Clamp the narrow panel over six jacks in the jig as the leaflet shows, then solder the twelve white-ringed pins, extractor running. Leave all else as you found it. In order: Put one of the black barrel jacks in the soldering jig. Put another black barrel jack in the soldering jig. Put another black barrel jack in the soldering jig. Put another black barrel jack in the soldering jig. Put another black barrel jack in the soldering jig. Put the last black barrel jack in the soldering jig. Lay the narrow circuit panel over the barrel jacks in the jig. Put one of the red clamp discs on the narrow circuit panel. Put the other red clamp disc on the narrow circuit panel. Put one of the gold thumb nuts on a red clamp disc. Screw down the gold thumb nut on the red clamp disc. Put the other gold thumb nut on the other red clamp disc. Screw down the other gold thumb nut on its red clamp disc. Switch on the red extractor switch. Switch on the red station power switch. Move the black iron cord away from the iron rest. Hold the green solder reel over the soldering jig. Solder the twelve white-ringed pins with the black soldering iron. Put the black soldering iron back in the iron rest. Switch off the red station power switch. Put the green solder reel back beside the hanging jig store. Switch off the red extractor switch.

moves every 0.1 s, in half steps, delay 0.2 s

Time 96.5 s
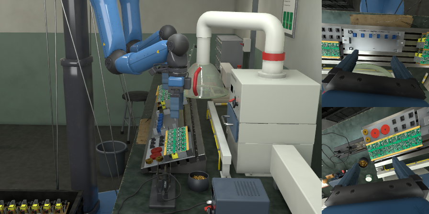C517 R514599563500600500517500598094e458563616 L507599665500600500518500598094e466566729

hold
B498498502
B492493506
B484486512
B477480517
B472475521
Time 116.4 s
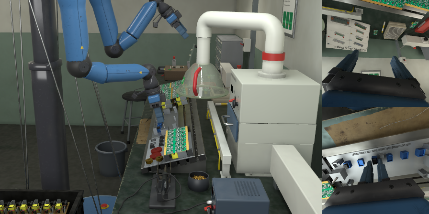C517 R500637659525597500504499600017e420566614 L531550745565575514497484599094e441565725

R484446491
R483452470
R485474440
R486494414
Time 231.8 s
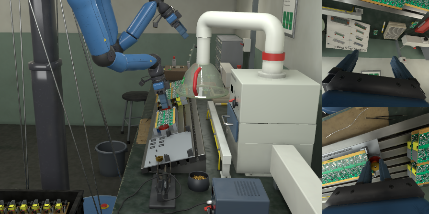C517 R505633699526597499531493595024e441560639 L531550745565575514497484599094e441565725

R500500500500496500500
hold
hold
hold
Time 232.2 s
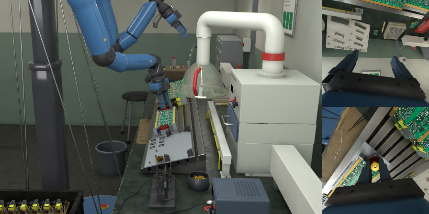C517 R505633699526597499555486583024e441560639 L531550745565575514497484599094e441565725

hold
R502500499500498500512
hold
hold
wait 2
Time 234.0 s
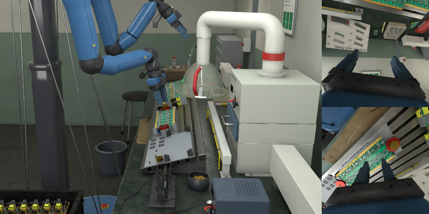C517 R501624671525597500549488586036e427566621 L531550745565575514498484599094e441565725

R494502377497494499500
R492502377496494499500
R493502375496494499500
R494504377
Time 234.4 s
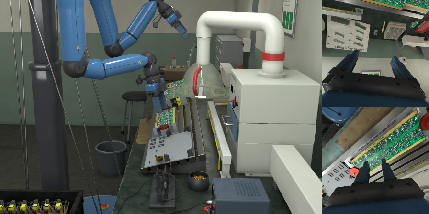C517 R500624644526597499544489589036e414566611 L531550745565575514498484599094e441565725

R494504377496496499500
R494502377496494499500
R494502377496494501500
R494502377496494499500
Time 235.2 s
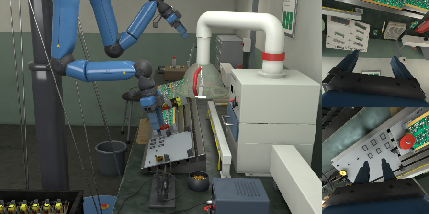C517 R498625593526597500536490593036e406565618 L531550745565575514498484599094e441565725

R495504381496496499500
R496504389496496501500
R500516411496496501500
R506532440
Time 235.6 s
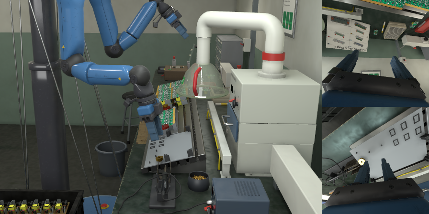C517 R497626565526596499532492594036e417566615 L531550745565575514498484599094e441565725

R507536468
R508530487
R506518498
hold
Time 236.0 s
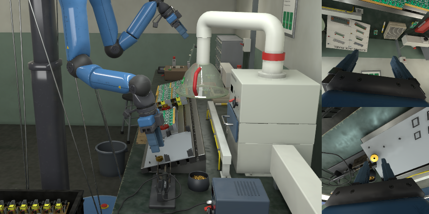C517 R498632559526597499532492595036e422566611 L531550745565575514497484599094e441565725

hold
hold
hold
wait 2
R500508500500498500497
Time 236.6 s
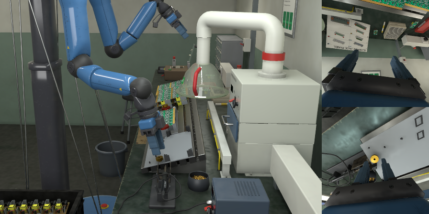C517 R498633559526597499532493595036e422566611 L531550745565575514497484599094e441565725

R499518498
R502526499
R506530500
R506524500
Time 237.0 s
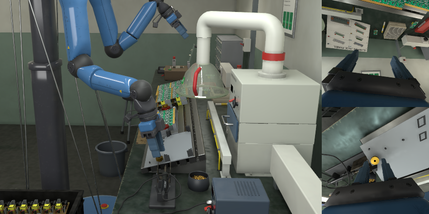C517 R498637559526597499531493595033e423566610 L531550745565575514497484599094e441565725

R504516499
hold
R500502500
hold
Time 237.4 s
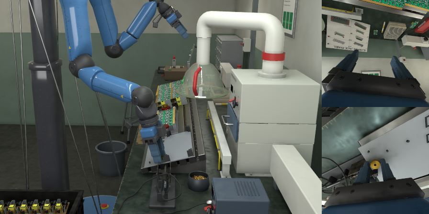C517 R500641559526597499531493595033e424566609 L531550745565575514497484599094e441565725

hold
R500498500500500500467
hold
hold
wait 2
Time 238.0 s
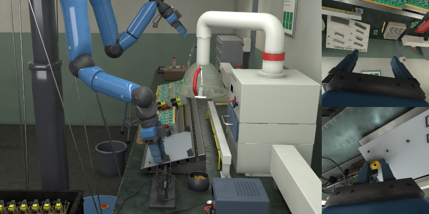C517 R500641559526597499531493595031e424566609 L531550745565575514497484599094e441565725

hold
R498498501
R496486501
R492468501
R485444501
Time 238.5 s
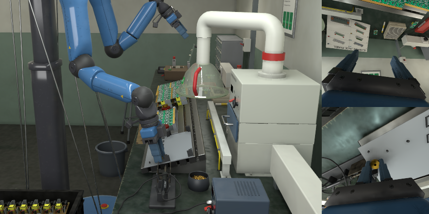C517 R499640559526597499531493595024e424566610 L531550745565575514497484599094e441565725

R481428505498496501500
R482436521496482501500
R490456538492464501500
R499478562484440502500
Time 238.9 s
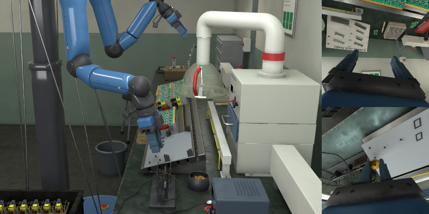C517 R496626561526597499525495597024e419566614 L531550745565575514497484599094e441565725

R504492582479420501500
R504498592477410502500
R505498596477408500500
R505498596477408500500
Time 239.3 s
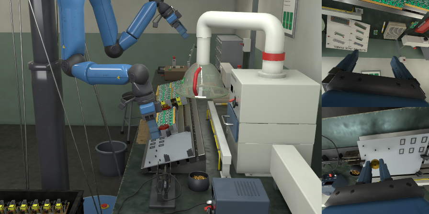C517 R496624575525597498479507597024e411566618 L531550745565575514497484599094e441565725

R505500596477406502500
R505500596477406502500
R505498596477406500500
R505498596477406500500
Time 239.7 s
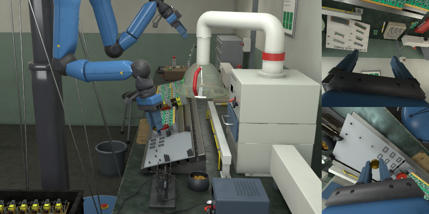C517 R496623596525597498421522557024e404565617 L531550745565575514497484599094e441565725

R505498596477408502500
R506498592477412502500
R507500583479420501500
R507506566485436501500
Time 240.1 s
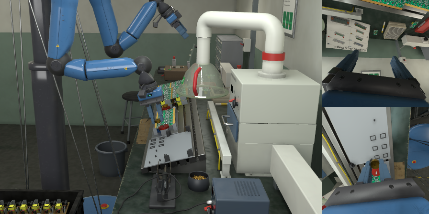C517 R497623617526597498404525488024e403565612 L531550745565575514497484599094e441565725

R507514549490452502500
R508518527494474500500
R506518511498490501500
R503512501
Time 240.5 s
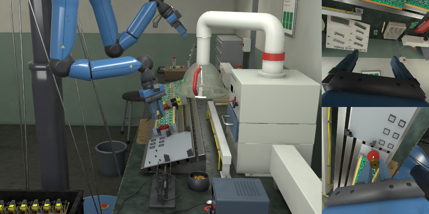C517 R498625630526597499419521445024e406565610 L531550745565575514497484599094e441565725

R502504499
hold
hold
hold
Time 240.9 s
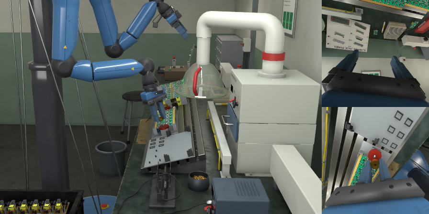C517 R499627630525597499420521444024e407565610 L531550745565575514497484599094e441565725

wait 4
R501500497
R504500494
R505500492499502498500
R505502492
R504506494
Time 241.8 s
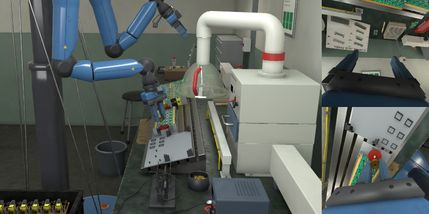C517 R500627630526597499420521444024e407566610 L531550745565575514497484599094e441565725

R505508496
R504508499
R504508499
R504510499
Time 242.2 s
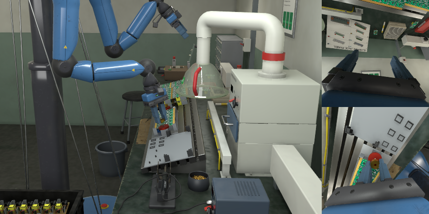C517 R501629628526597499420521444024e408566611 L531550745565575514497484599094e441565725

R500500500
hold
hold
hold
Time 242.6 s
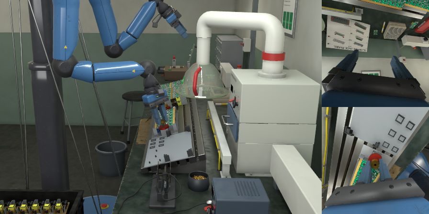C517 R501629628526596498420521444024e408566611 L531550745565575514497484599094e441565725

hold
hold
R501500497
hold
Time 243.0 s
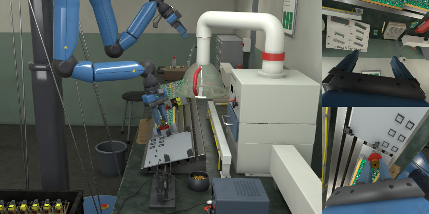C517 R501629628526596498420521444024e408566611 L531550745565575514497484599094e441565725

R501498497
R502498499
hold
R501500502
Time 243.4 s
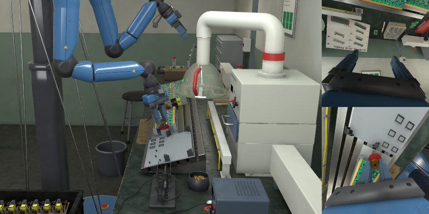C517 R501629628526596499420521444024e408566611 L531550745565575514497484599094e441565725

R499500503
hold
hold
R498498501
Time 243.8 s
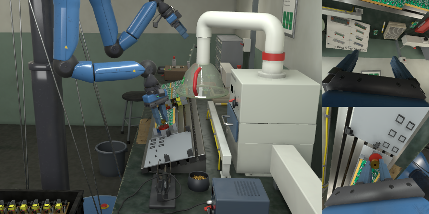C517 R501629628526596498420521444024e408566611 L531550745565575514497484599094e441565725

hold
R497500499
hold
R499500498
hold
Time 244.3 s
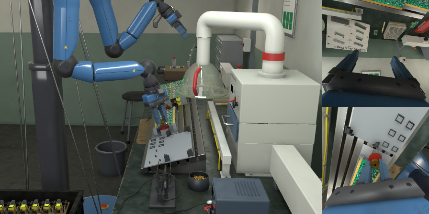C517 R501629628526596498420521444024e408566611 L531550745565575514497484599094e441565725

R502498499
hold
hold
hold
hold
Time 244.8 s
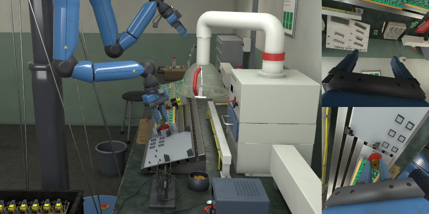C517 R501629628526596498420521444024e408566611 L531550745565575514497484599094e441565725

hold
R501502502
R503508501
R502510499
R502508499
R502506499
R500504500
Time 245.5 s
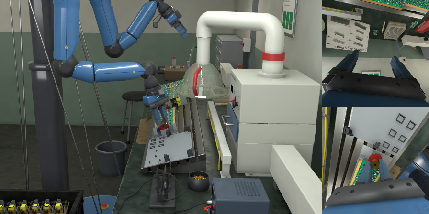C517 R502631628526596498420521444024e409566611 L531550745565575514497484599094e441565725

hold
hold
R500500500513542500500
R500500500523584498500
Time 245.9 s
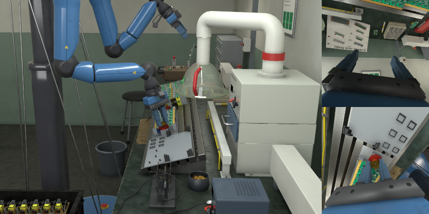C517 R502631628526597498420521444024e409566611 L531549745565575514497484599094e441565725

R500500500527598499500
R498502501527598499500
R498502501526600497500
R497502499527600499500
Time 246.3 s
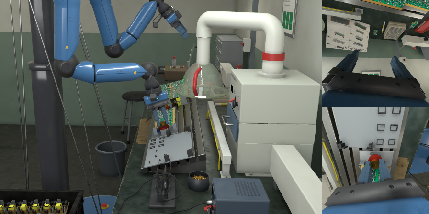C517 R502631628526597499403526502024e409566611 L531550745565575514497484599094e441565725

R496502499527600499500
R496502501527600499500
R498502501527600499500
R498502501527600499500
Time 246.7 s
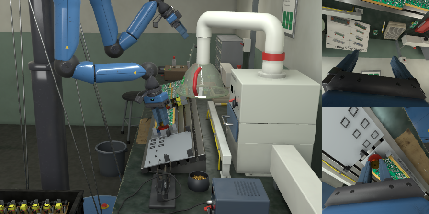C517 R502631628526597498434519573024e409566611 L531550745565575514497484599094e441565725

R499502503529600498500
R497502503529600498500
R498502505527598499500
R498502505527600499500
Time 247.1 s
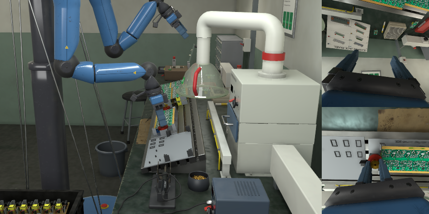C517 R502631628526597499504501600024e409566611 L531550745565575514498484599094e441565725

R499502504529600498500
R500502506529600498500
R500502506528600496500
R503500508528598496500
